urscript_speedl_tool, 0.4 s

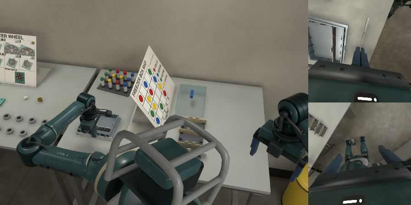R 311 676 479, 0 100 0, 69 0 -72, 110. L -297 1022 898, 1 100 0, -23 0 -97, 1. Base. Camera 1122, -1 68 73, 100 2 0

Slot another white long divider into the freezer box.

speedl(in_tool([0.000, 0.000, 0.000, 0.00, 0.00, 0.00]), a=5) # right
rq_move(0) # right
speedl(in_tool([-0.091, -0.188, -0.004, 0.01, 0.00, 0.02]), a=5) # left
rq_move(255) # left
set_base([0.000, 0.000, 0.000])
